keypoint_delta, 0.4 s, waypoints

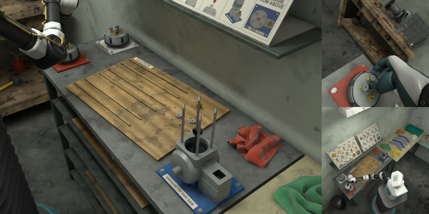R -458 654 1334, 1 100 0, -81 1 58, 18, tips 15 30 125, 24 63 126, 6 64 126, -10 41 65, -22 39 59. Base. Camera 759, 0 61 79, 100 0 0

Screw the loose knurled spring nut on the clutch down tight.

R501502502500500526495499474t500500500i500500500m500500500r500500500l501500500 B500500500
